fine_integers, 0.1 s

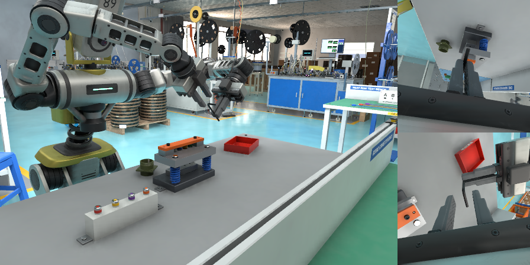R 430 161 1023, 0 71 -71, 0 71 71, 30. L 425 230 968, 0 -70 -71, 100 0 0, 5. Base. Camera 1033 -564 1143, -63 74 -24, 75 66 2
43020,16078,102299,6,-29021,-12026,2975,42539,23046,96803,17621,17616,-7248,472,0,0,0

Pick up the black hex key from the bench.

43043,17122,101299,7,-29022,-12023,2975,42546,23059,96801,17616,17613,-7250,0,-14,1,1
